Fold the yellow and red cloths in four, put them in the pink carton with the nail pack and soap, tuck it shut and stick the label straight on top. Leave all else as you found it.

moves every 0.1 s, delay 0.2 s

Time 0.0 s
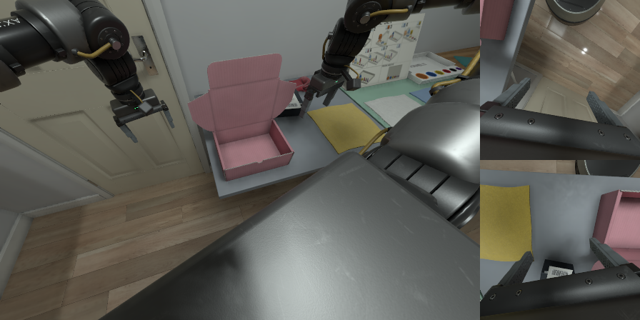C556 R566594369500600500416500446110e612507332 L429597344500600500416500446110e410521287 E467556

hold
R500498500 L500499500
R500495500e500495500 L500495500e500496500
R500491500e500490500 L500490500e500490500
R500486499e500485501 L500485499e499485500
R500481499e500482500 L500482499e499481500
R500476500e500478500 L499477500e500478500
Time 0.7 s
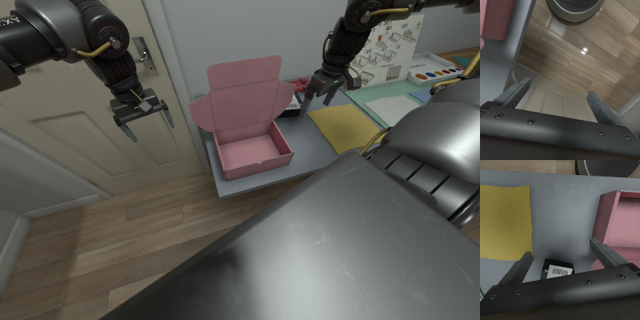C556 R567594369500600500416500446110e612507331 L429597344500600500416500446110e410521287 E467556

R500473500e500475499 L499474500e501475500
R500472500e499473498 L500471500e501473499
R500472499e499474498 L500472500e501474499
R500477499e500478500 L500476499e500477500
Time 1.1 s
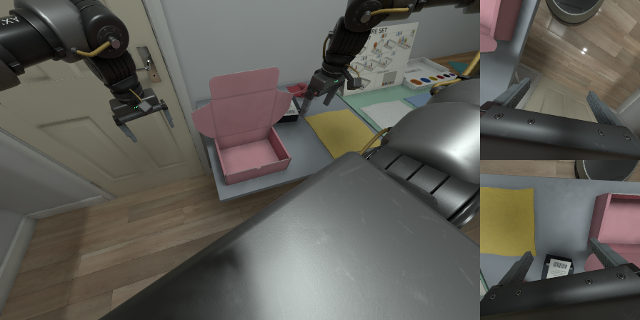C556 R567593369500600500416500446110e612505331 L429596344500600500416500446110e410520287 E467556

R499477500e500478500 L500478499e500478500
R500479500e500479500 L500479500e500478500
R500479500e500479500 L500479500e500479500
R500480499e500480501 L500480500e500480500
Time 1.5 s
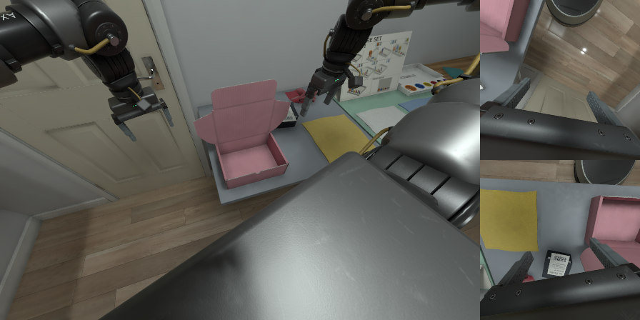C556 R566592369500600500416500446110e612506331 L429595344500600500416500446110e410520286 E467556

R500478500e500478500 L500478500e500479500
R500478500e500478500 L500478500e500478500
R500479500e500478500 L500479500e500478500
R500478500e500478500 L500478500e500478500
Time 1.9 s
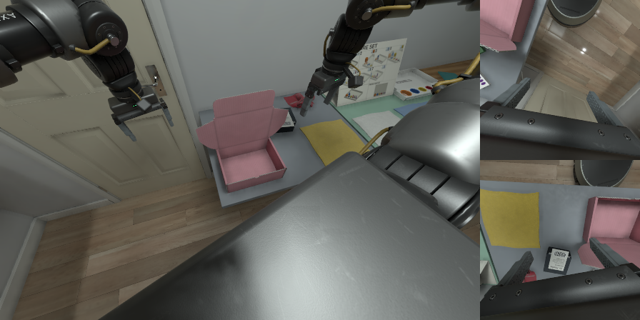C556 R566592369500600500416500446110e612506331 L429595344500600500416500446110e410520286 E467556

R500478500e500478500 L500478500e500478500
R500477500e500478500 L500477499e500478500
R499478499e500479500 L500478499e500479500
R499479499e500479500 L500479500e500479500
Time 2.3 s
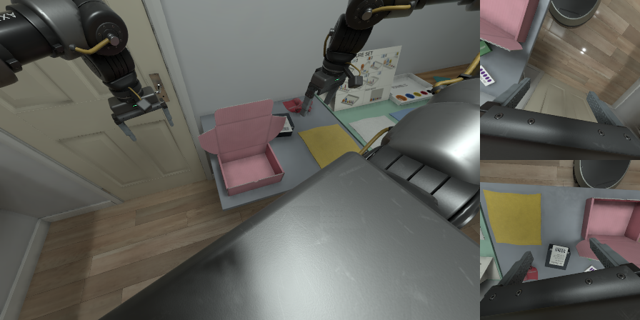C556 R567592369500600500416500446110e612506331 L429595344500600500416500446110e411520286 E467556

R500479499e500479500 L500479500e500479500
R500478500e500479500 L500479500e500478500
R500478500e500479500 L500478500e500478500
R500479500e500479500 L500479499e499479500
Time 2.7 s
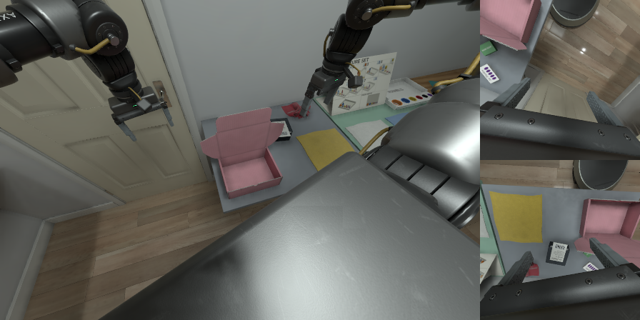C556 R566592369500600500416500446110e612506331 L429595344500600500416500446110e411520286 E467556

R500480500e500479500 L500479499e499480500
R500479500e500479500 L499480500e499480500
R500478500e500478500 L499478500e500478500
R500478500e500478500 L500479500e500478500
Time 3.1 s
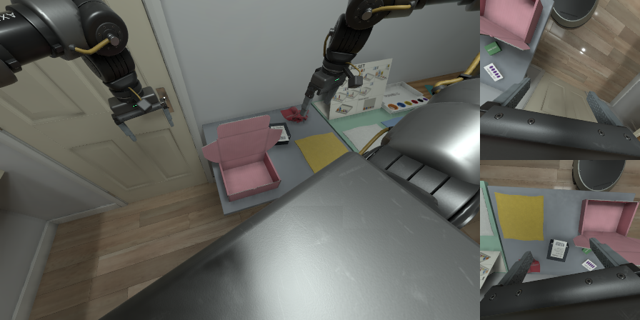C556 R566592369500600500416500446110e612505331 L429595344500600500416500446110e410519286 E467556

R500480499e500479501 L500480500e500479500
R500484499e501481502 L500483500e499481501
R500489499e500487502 L500488499e498486501
R500493500 L500494500
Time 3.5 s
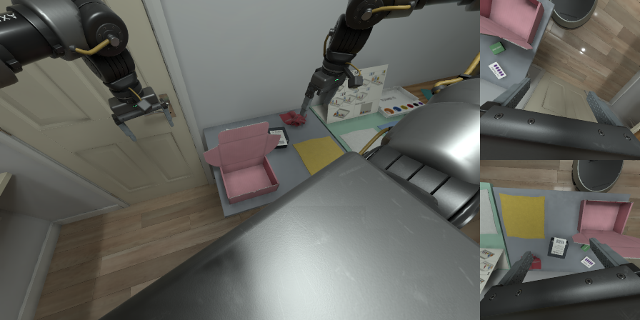C556 R567592369500600500416500446110e612506331 L429596344500600500416500446110e410521286 E467556

hold
hold
R499499500
L500499499
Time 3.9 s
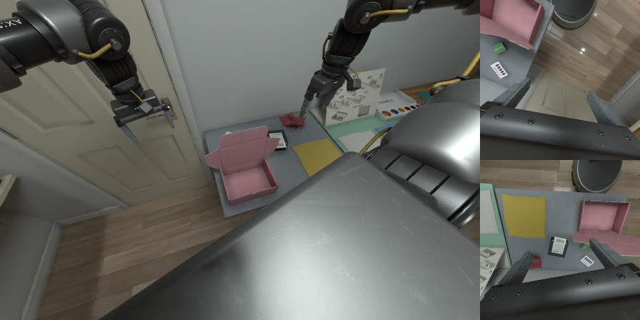C556 R567594369500600500416500446110e612507332 L429597344500600500416500446110e410522287 E467556

hold
hold
B500500497
B499500491
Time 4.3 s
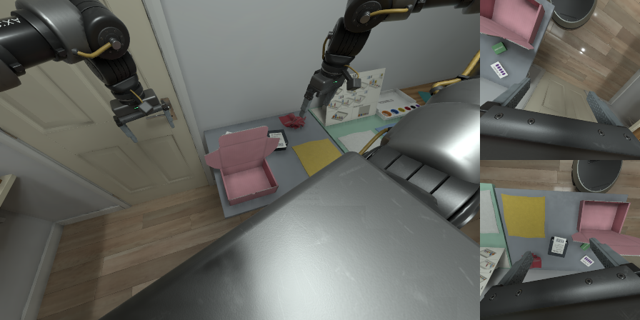C556 R566593369500600500416500446110e612507332 L429597344500600500416500446110e410521287 E467556

B499500483
B498500475
R503500499 L502499500 B497500468
L502499500 B496500462
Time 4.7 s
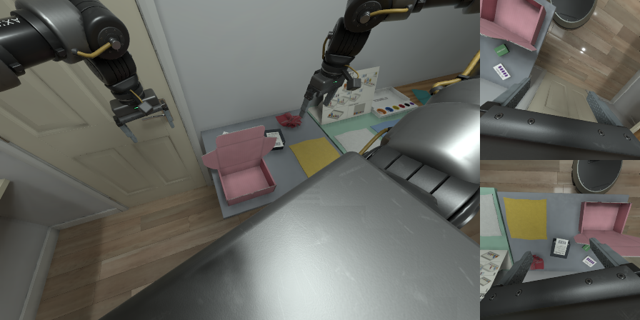C556 R567593369500600500416500446110e612507333 L429597344500600500416500446110e410521286 E467556

B497500456
B496500449
B495500444
B495500438
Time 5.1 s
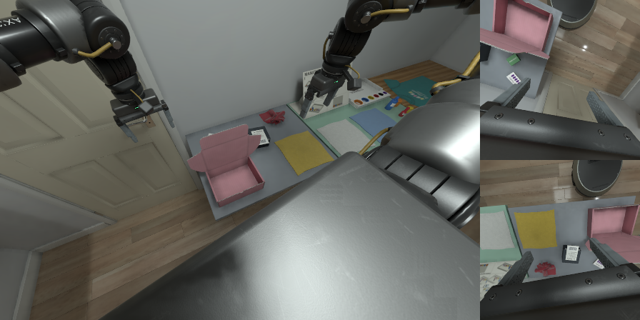C556 R567593369500600500416500446110e610507334 L429597344500600500416500446110e409521285 E467556

R502499499 L502499499 B495500432
R502499499 L502499500 B494500428
B493500424
B493500421
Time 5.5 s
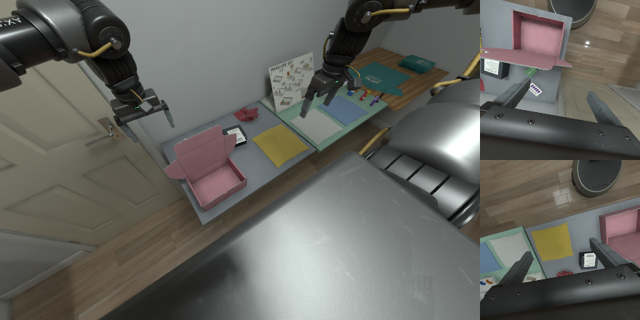C556 R567593369500600500416500446110e610507334 L430597344500600500416500446110e409521284 E467556

B493501418
B493501415
B493501413
R501500499 B493501413
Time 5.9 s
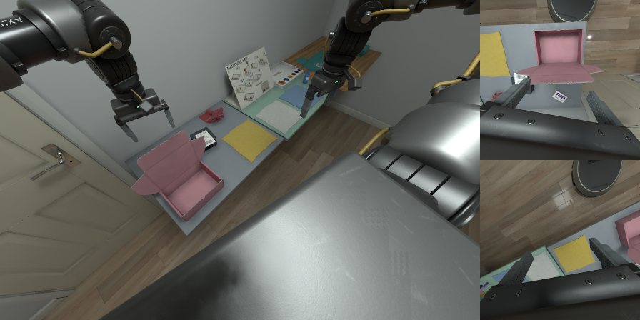C556 R567593369500600500416500446110e609507335 L430597344500600500416500446110e409521284 E467556

B493501412
B493501414
B493501413
B493501416
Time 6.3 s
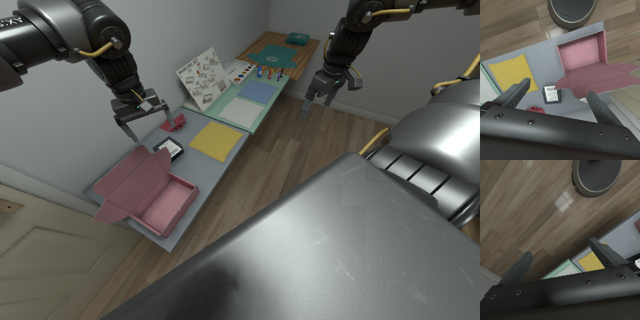C556 R567594369500600500416500446110e609507335 L430597344500600500416500446110e408521284 E467556

B493501416
R499499499 B493501420
B494501424
B494501428
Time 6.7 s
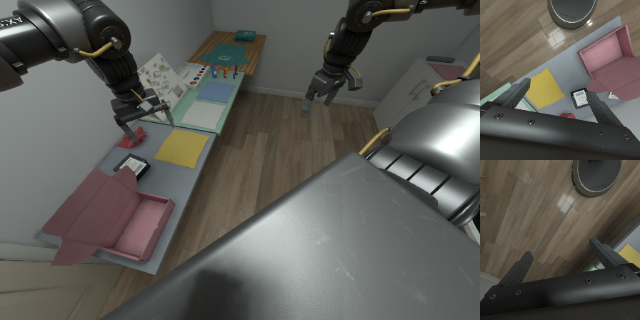C556 R567594369500600500416500446110e609507334 L430597344500600500416500446110e409521284 E467556

B494501433
B495500437
B496500443
B496500447
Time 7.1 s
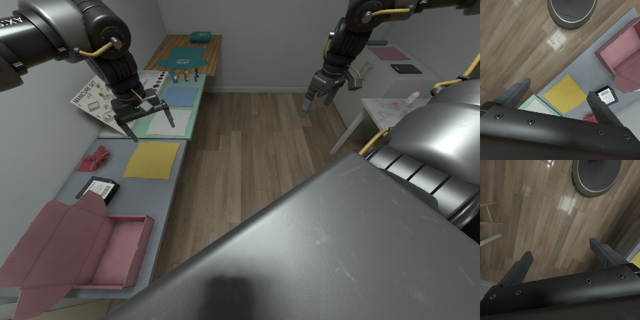C556 R567593369500600500416500446110e610507334 L430597344500600500416500446110e409521285 E467556

B496500453
R499500500 L499500499 B497500460
R498499500 B497500467
L498500499 B498500473
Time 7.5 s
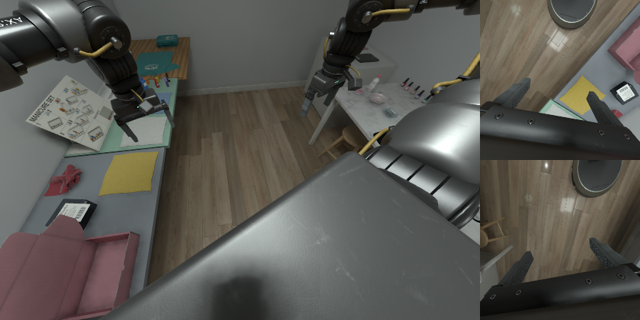C556 R567593369500600500416500446110e611507333 L430597344500600500416500446110e409521285 E467556

B498500481
R498500500 B499500488
L498500500
B505500499
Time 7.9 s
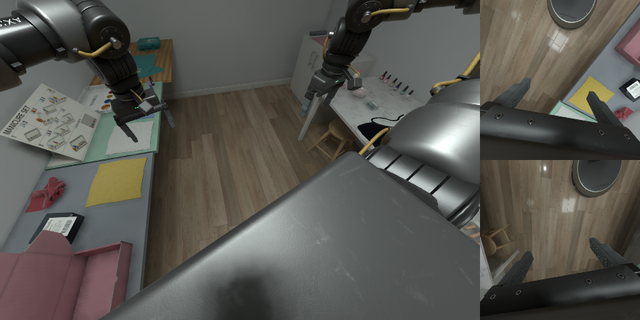C556 R567593369500600500416500446110e612507332 L429597344500600500416500446110e410521286 E467556

B511500498
B519500496
B526500493
B533500491
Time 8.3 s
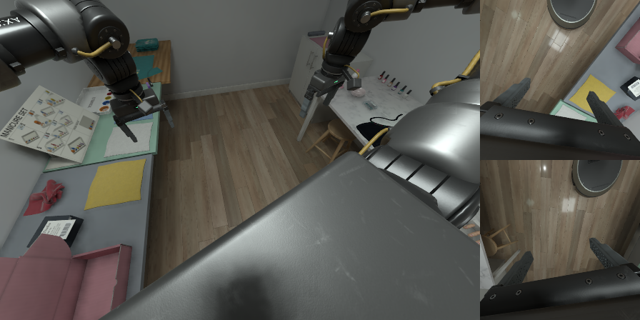C556 R566593369500600500416500446110e612507332 L429596344500600500416500446110e410521287 E467556

B540500490
B547500488
B552499487
B557499485
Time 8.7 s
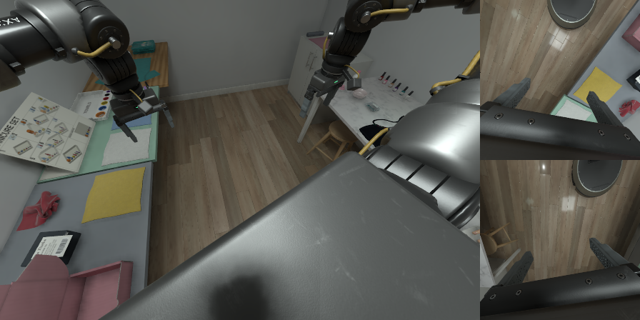C556 R566593369500600500416500446110e613507330 L429596344500600500416500446110e411521285 E467556

B561499486
B566499486
B569499485
B572499484
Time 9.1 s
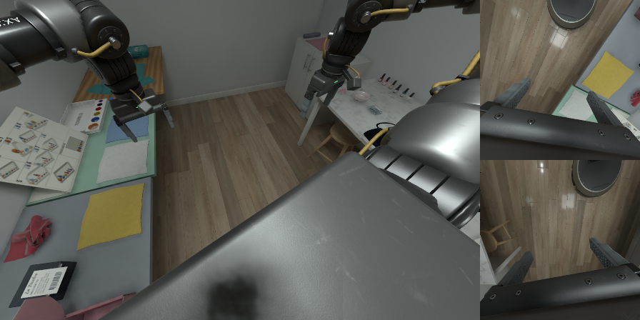C556 R567593369500600500416500446110e613507330 L429596344500600500416500446110e412521284 E467556

B573499483
B573499483
B575499482
B574499482
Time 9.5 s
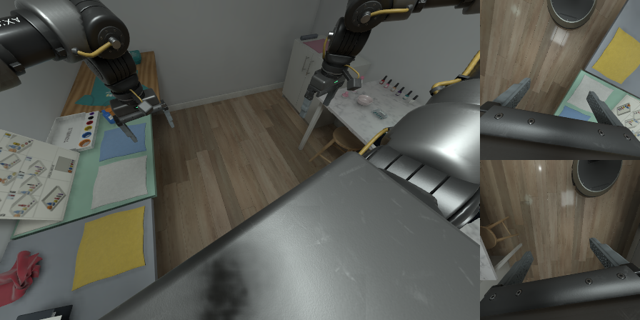C556 R567593369500600500416500446110e614507329 L429597344500600500416500446110e412521283 E467556

B573499483
B570499484
B567499484
B563499486
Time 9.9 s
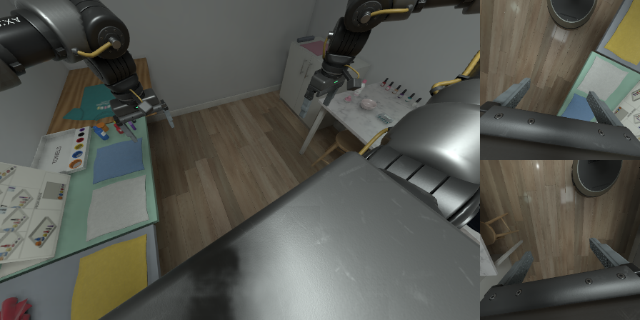C556 R567593369500600500416500446110e614507329 L429597344500600500416500446110e412521283 E467556

B560499487
B553499488
B547499489
B541500491
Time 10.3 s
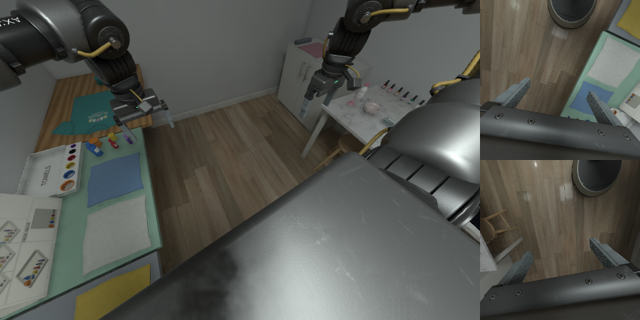C556 R567593369500600500416500446110e614507329 L429597344500600500416500446110e412521283 E467556

B536500493
B529500493
R500499498 B522500494
L501499498 B513500497
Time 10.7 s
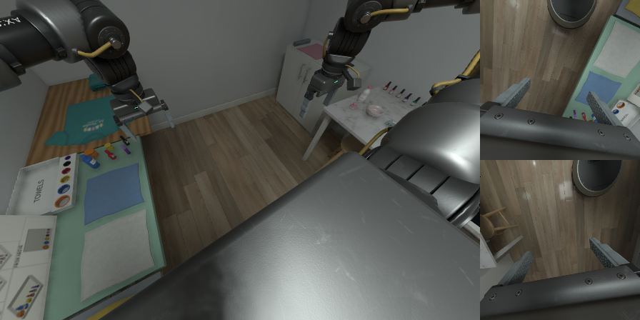C556 R567594369500600500416500446110e613507330 L429597344500600500416500446110e411521285 E467556

B506500499
B501500503
B500500509
B501500517
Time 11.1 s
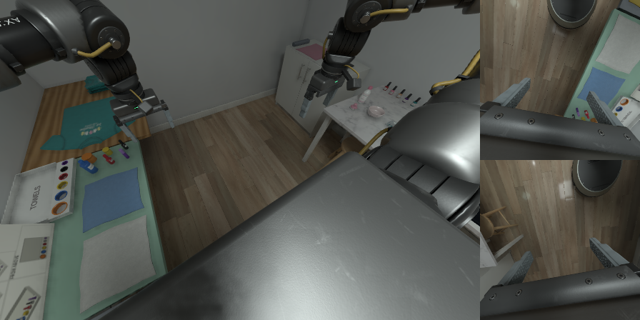C556 R567594369500600500416500446110e613507331 L429597344500600500416500446110e411521286 E467556

B503500525
L496502502 B503500532
R497500502 B504500539
L498500499 B504500545
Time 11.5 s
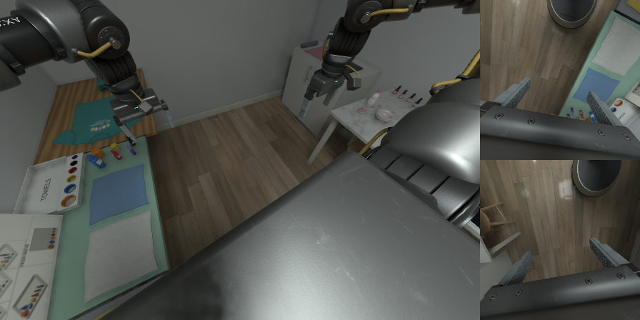C556 R566593369500600500416500446110e613507330 L429596344500600500416500446110e411521288 E467556

B505500550
R499499498 B506500556
B506500562
R498500501 B507500567
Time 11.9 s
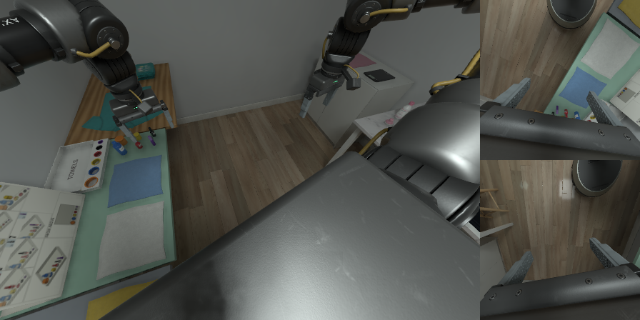C556 R566593369500600500416500446110e614507329 L429597344500600500416500446110e411521288 E467556

R498500501 L498501500 B507500571
B508500575
L499499498 B508500579
B509500582
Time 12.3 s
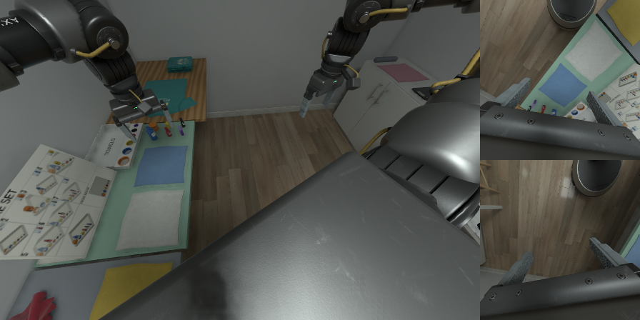C556 R566594369500600500416500446110e615506328 L429597344500600500416500446110e412521288 E467556

B508501583
B509501587
L499500499 B509501587
R499499499 B509501587
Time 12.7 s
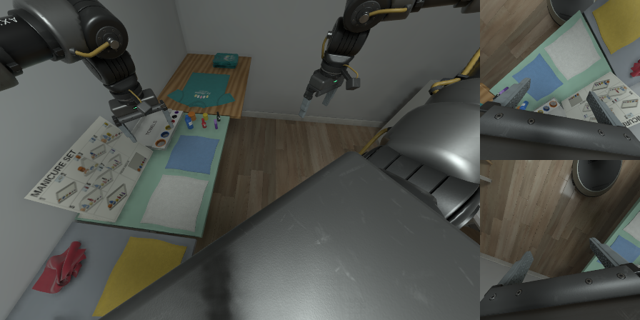C556 R566593369500600500416500446110e612506332 L429596344500600500416500446110e409521286 E467556

B509501587
B509501586
B509501584
B508501584
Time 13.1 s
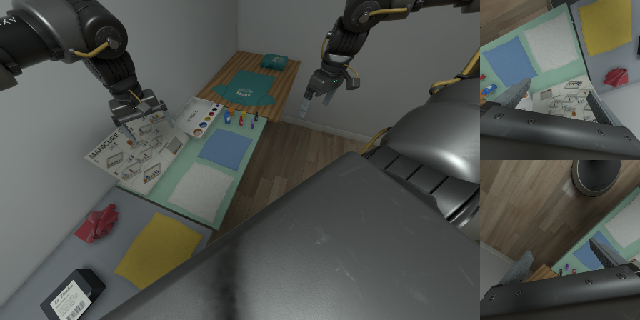C556 R566593369500600500416500446110e615506328 L429597343500600500416500446110e412521289 E467556

B508501580
B508501576
B508501573
B507500568
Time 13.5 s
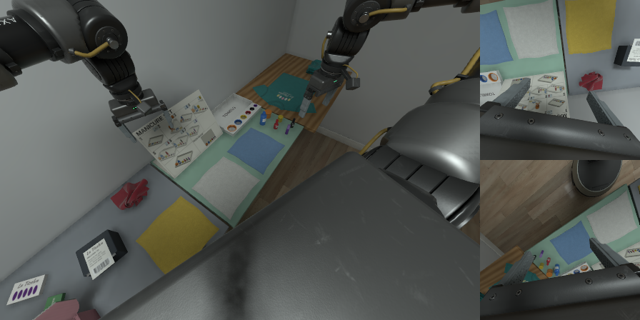C556 R566593369500600500416500446110e615506328 L429597343500600500416500446110e412521288 E467556

B506500564
R501500499 B506500559
L501500500 B506500552
R501500499 B505500547
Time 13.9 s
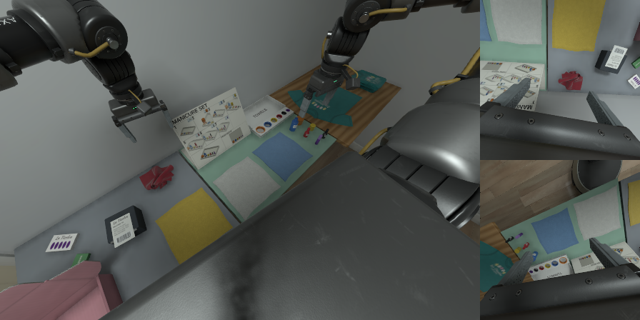C556 R566593369500600500416500446110e614506329 L429597343500600500416500446110e411521288 E467556

B504500541
B503500534
R502499499 L501499499 B503500527
B502500520
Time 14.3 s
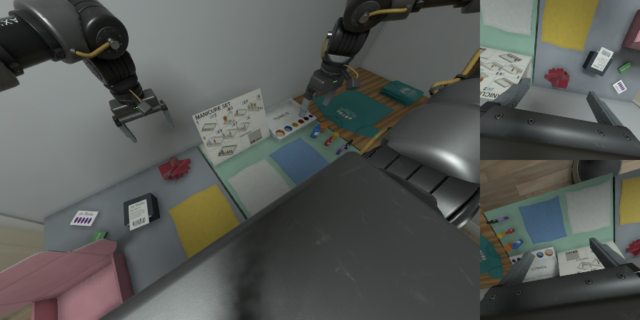C556 R566593369500600500416500446110e613506330 L429597344500600500416500446110e411521287 E467556

B501500511
R502500499 L502499500 B500500505
hold
hold
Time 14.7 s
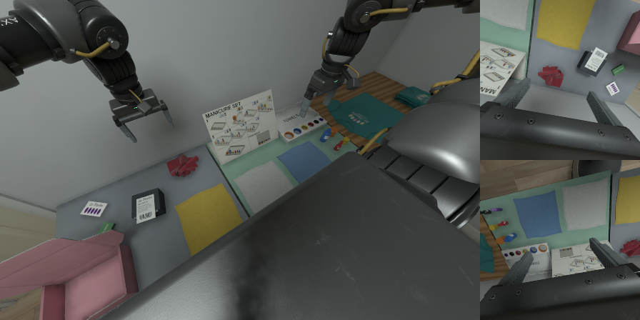C556 R566593369500600500416500446110e613506332 L429597344500600500416500446110e410521287 E467556

L500500500
R499500500
hold
hold
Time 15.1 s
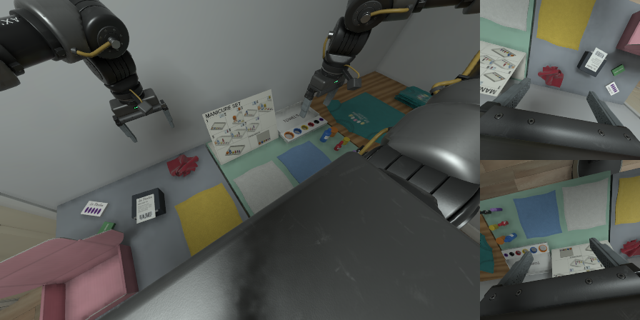C556 R567593369500600500416500446110e612507332 L429596344500600500416500446110e410521287 E467556

hold
hold
E508500
E532500
E566501
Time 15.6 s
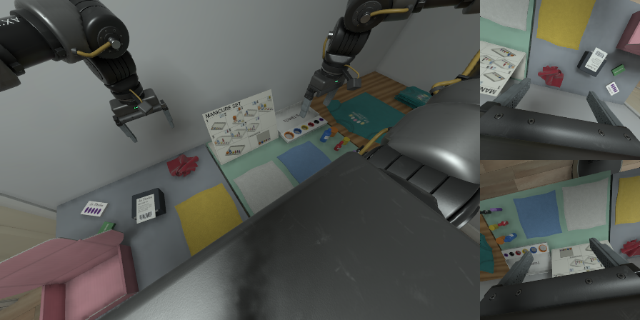C556 R567593369500600500416500446110e612507332 L429597344500600500416500446110e410521287 E467556

E598501
E617501
E619501
E601501
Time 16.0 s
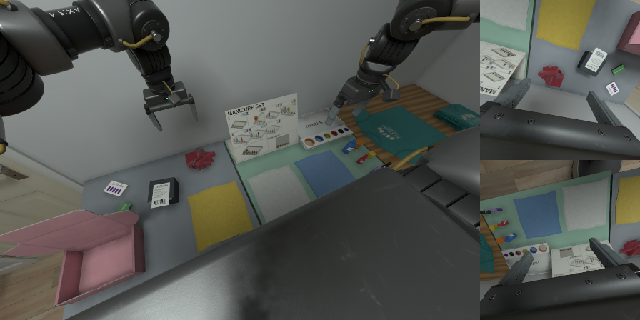C556 R594593352500600500406500465110e631507306 L454597356500600500406500465110e423521304 E479556

E568501
hold
hold
hold
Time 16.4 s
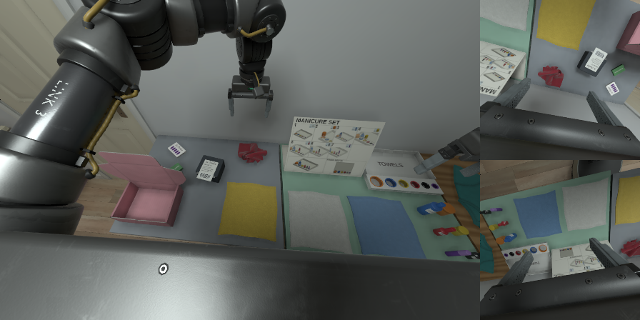C556 R636593299500600500400500509110e649507242 L512596364500600500400500509110e462521331 E505556

hold
hold
hold
L493518489501511499460e482503507
L487537477501523498460
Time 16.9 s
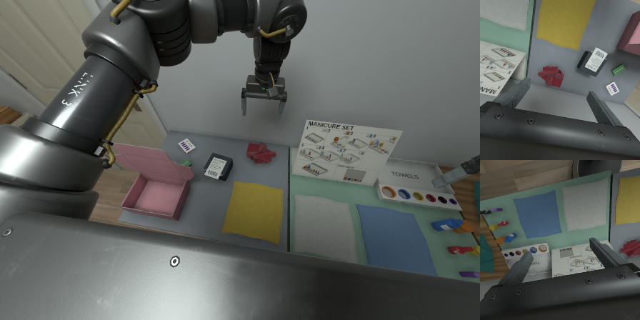C556 R639593293500600500401500514110e649507234 L519596363500600500401500514110e467521332 E508556

L481549470501529498460
L482547471501529497460
L482548470501529497470
L484547470501529497500
